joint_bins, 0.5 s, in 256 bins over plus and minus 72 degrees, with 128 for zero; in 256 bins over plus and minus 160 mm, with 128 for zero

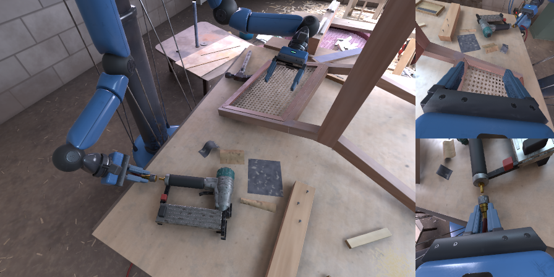R joints 78 -7 86 38 -101 87, 257 -407 39, 52 45 -73, 34 -89 -31, 16. L joints 5 21 72 55 -101 86, 541 78 190, -9 -82 -57, -99 11 0, 88. Torso joints 720. Camera 629 -611 647, -33 56 -76, 88 47 -3

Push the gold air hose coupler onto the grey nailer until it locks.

125 128 127 131 130 130 0 128 128 128 128 128 128 239 128
